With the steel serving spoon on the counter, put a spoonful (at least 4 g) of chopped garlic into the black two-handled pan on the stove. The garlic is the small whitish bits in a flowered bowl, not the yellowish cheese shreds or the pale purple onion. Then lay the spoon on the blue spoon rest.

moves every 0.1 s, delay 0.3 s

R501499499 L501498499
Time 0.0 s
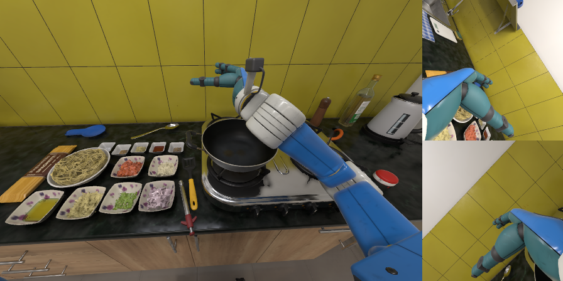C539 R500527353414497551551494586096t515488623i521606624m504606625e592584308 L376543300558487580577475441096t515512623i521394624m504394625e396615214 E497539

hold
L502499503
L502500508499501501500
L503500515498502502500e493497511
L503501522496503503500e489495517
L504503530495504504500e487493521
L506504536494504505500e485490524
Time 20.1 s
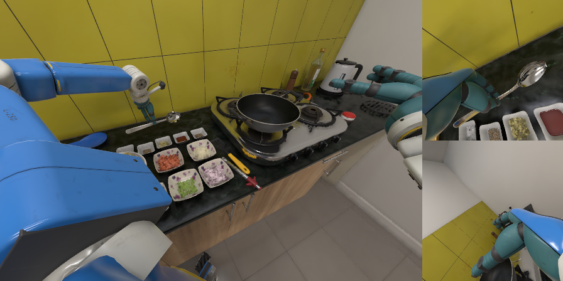C542 R576526328464498593593494536096t515488623i521606624m504606625e621583236 L437598393522596484564473428000t515458623i522447625m505446624e400523311 E535542

L527486470508512513500
L527496470509512513500
L527503469509512513500t506470484i498520489
L527506469508512513500
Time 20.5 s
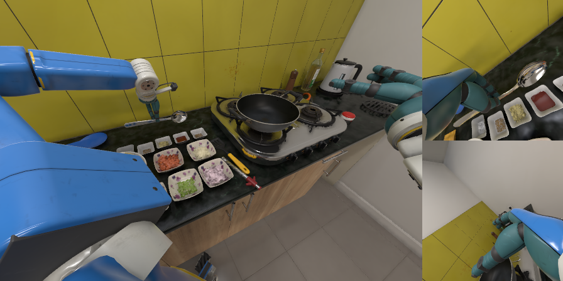C542 R576526329464498593593494536096t515488623i521606624m504606625e620583237 L447588381500600495551496414000t515459623i522448625m505446624e399518307 E535542

L526506470508512513500
L522505474507511511500
L517504480506508508500
L514503483504507507500
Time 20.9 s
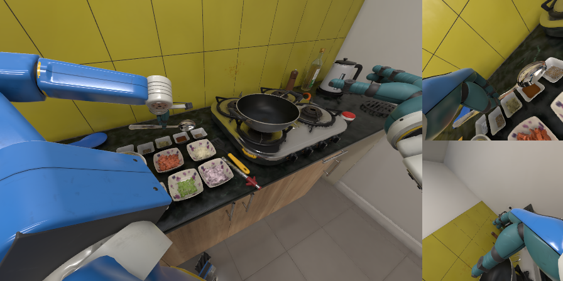C542 R576526329464498593593494536096t515488623i521606624m504606625e620583237 L456590371484598507538512408000t515459623i520448624m505446624e400521311 E535542

L522504486504510508500e507535526
L528503490503512507500e506566531
L517502492502507504500e499595522
L494499494501497501500e492592503
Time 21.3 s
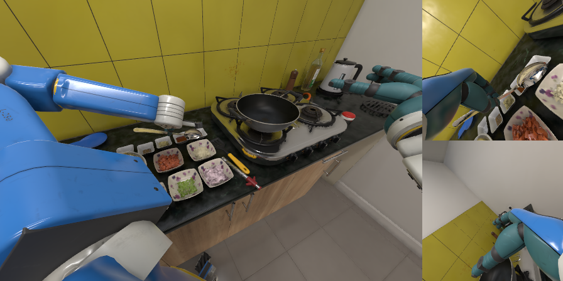C542 R576526329464498593593494536096t515488623i521606624m504606625e620583237 L463592365474595516524523406000t514458623i520448624m505446624e402528318 E535542

L484498495501494499500e493555493
Le497521495
hold
hold
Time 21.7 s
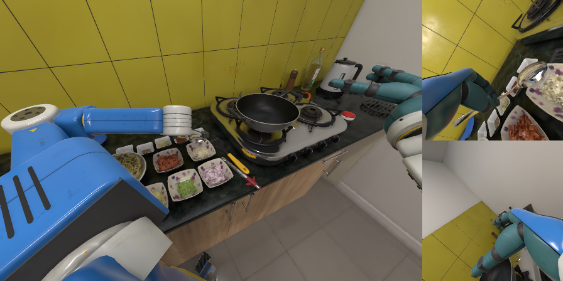C542 R576526329463498593593494536096t515488623i521606624m504606625e620583236 L464593363472594518522524406000t514458623i520448624m505446624e400559321 E535542

hold
Lt508470484
L500500498
L500504497500499500500e500501501
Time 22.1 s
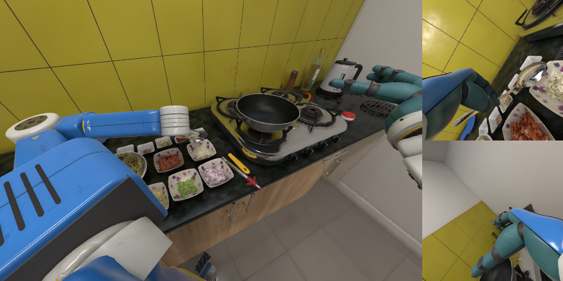C542 R576526329463498593593494536096t515488623i521606624m504606625e620583237 L464593363472594519522525406000t514458623i520448624m505446624e400560321 E535542

L501511498500498499500e502499502
L501518499499496497500e500498501
L501523500498495496500e502498502
L502522500496494495500e502499503
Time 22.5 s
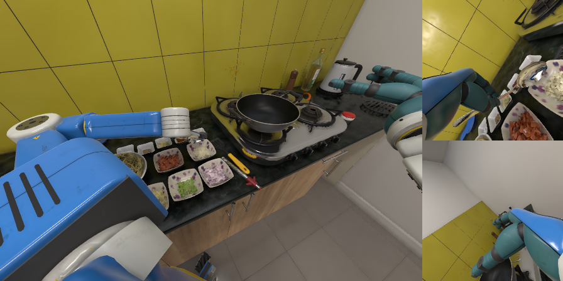C542 R576526329463498593593494536096t515488623i521606624m504606625e620583237 L464596363472594518524525406000t515459623i520448624m505446624e400560322 E535542

L502519499493494495500e502495504
L502512497489494494500e502492503
L502506495486494493500e501484502
Re500501500 L502502493484493491500e500477501
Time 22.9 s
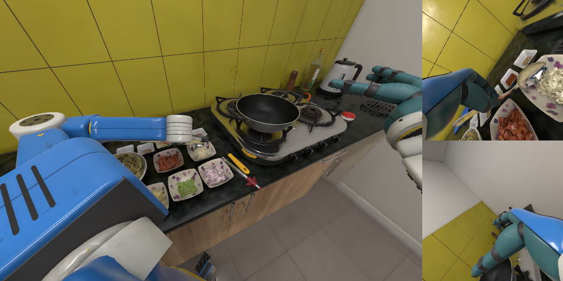C542 R576526329464498593593494536096t515488623i521606624m504606625e620583237 L464605363476597511532518407000t515459623i520448624m505446624e401559322 E535542

L502500491483492491500e501476500
L503500489482492491500e499487499
L504500488482493492500e500495500
L505500487483494493500e501497501
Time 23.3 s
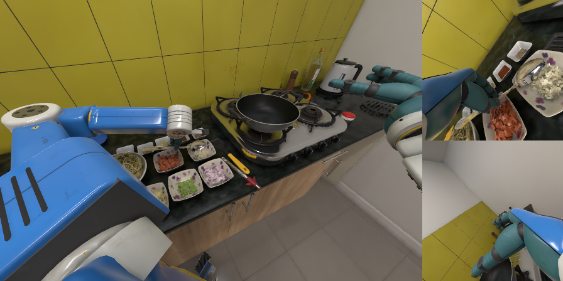C542 R576526329464498593593494536096t515488623i521606624m504606625e620583237 L465607360487598489541495409000t515458623i520448624m505446624e401551323 E535542

L506499487484494494500e504494503
L507499489485493494500e504501504
L506499492484493494500
L504499496483493494500e503506504
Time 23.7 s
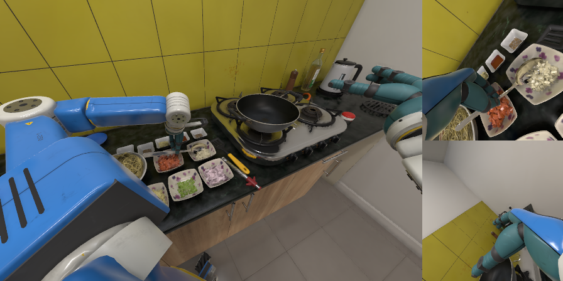C542 R576526329463498593593494536096t515488623i521606624m504606625e620583237 L468607354500593463548468419000t515459623i520447624m505446624e401548323 E535542

L501499499482493493500e503500503
L500499500482492493500
L500498500482492493500
L499499498482492493500
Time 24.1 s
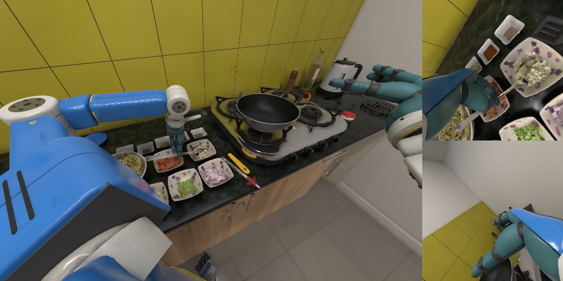C542 R576526329463498593593494536096t515488623i521606624m504606625e620583237 L470607352512581443552446434000t515459623i520447624m505446624e402549324 E535542

L498499498483492493500
L497500497483492493500
L498501496483492493500e502508502
L498502496483492492500e500501501
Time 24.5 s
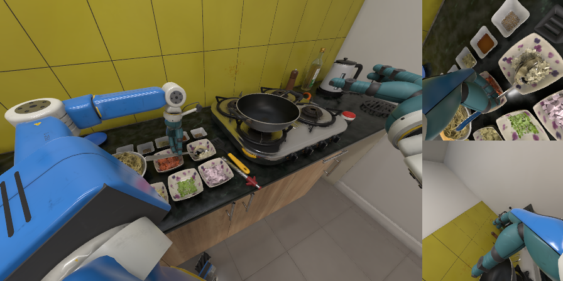C542 R576526328463498593593494536096t515488623i521606624m504606625e620583237 L470606352527564428552427455000t515459623i520447624m505446624e403552325 E535542

L497501496483491492500e500501500
L497501495483491492500
L497501494483492492500
L497501495483492491500
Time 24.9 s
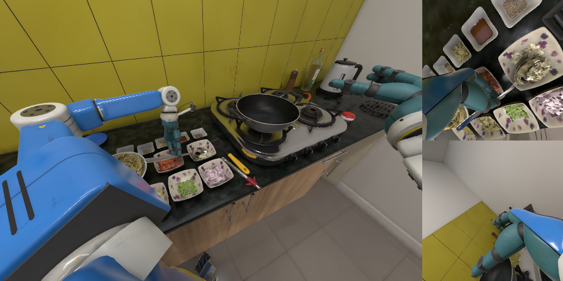C542 R576526328464498593593494536096t515488623i521606624m504606625e620583237 L470607350542542419547414480000t515459623i520448624m505446624e403554325 E535542

L496497496485493489500
L494491498488494486500
L494486501491494484500
L497487503493491483500
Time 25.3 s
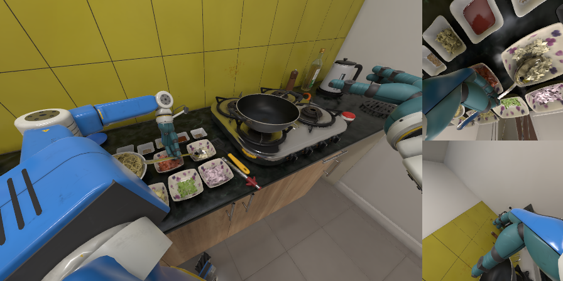C542 R576526328463498593593494536096t515488623i521606624m504606625e620583237 L469607349553520418538408502000t515459623i520448624m505446624e402559324 E535542

L500489504493489484500
L502491505493489485500
L503492505494490487500e496515493
L503494503495492490500
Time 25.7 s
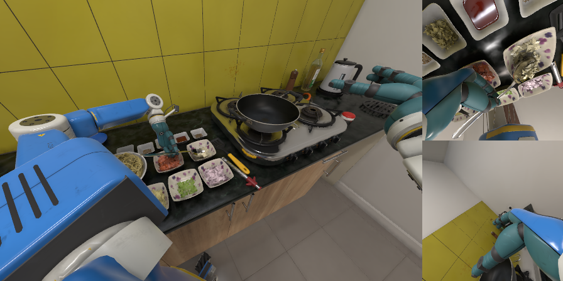C542 R576526328463498593593494536096t515488623i521606624m504606625e620583237 L468602351564499423516402515000t516459623i520447624m505447623e399560320 E535542

L501496501497494494500
hold
L500498498500499499500
Lt506470484m499505497
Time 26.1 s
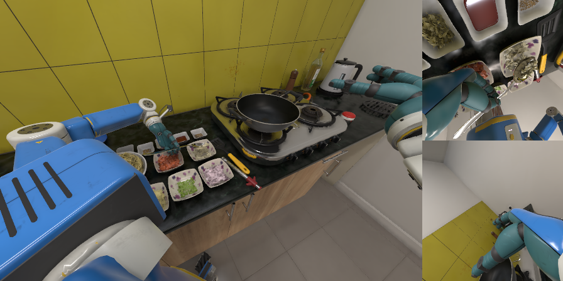C542 R576526328463498593593494536096t515488623i521606624m504606625e621583237 L469599353571484432500403523000t516459624i520447624m505447623e398564318 E535542

hold
hold
hold
Lt506470484i499521489m500504498
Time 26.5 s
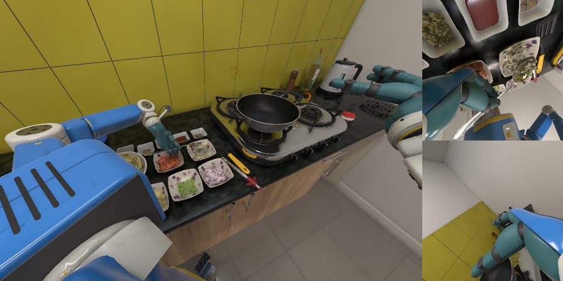C542 R576526328463498593593494536096t515488623i521606624m504606625e620583237 L469599353572483432499403523000t516459623i520447624m504447623e398564318 E535542

hold
hold
Lt505470484i497520490
hold
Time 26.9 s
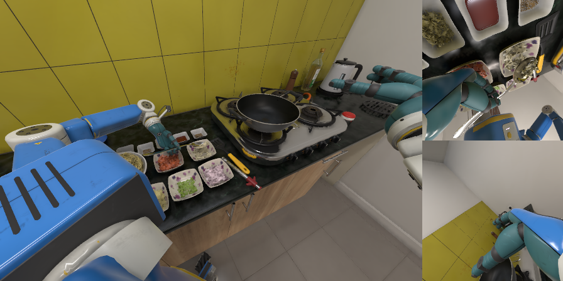C542 R576526328464498593593494536096t515488623i521606624m504606625e621583237 L469599353572483432499403523000t516459624i522447624m503447623e398564318 E535542

hold
hold
hold
hold
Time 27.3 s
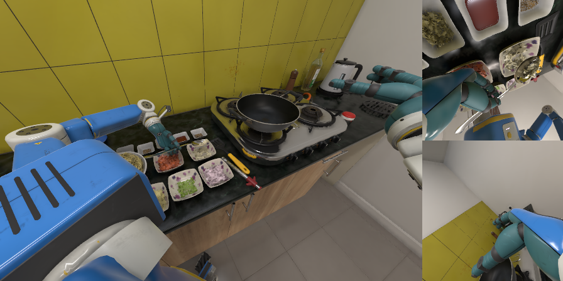C542 R576526328463498593593494536096t515488623i521606624m504606625e621583237 L469599353572483432499403523000t517458623i522447625m503446624e398564318 E535542

hold
L503491497500498497500
L506481496499496494500
L510468494498493490500
L514458492498491487500e489503485
